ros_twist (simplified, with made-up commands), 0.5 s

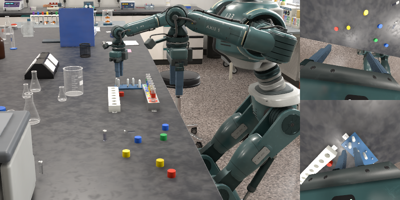R 529 -440 74, -1 0 -100, -49 -87 0, 22. L 387 458 253, 0 -1 -100, -1 -100 1, 110. Base. Camera 600 1770 613, -10 -95 -29, -99 10 0

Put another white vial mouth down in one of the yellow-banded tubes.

right_twist: {linear: {x: 0.005, y: -0.003, z: -0.011}, angular: {x: 0.00, y: 0.00, z: 0.00}}
right_gripper: {position: 0.022}
left_twist: {linear: {x: 0.000, y: 0.000, z: 0.000}, angular: {x: 0.00, y: 0.00, z: 0.00}}
left_gripper: {position: 0.110}
cmd_vel: {linear: {x: 0.000, y: 0.000}, angular: {z: 0.000}}
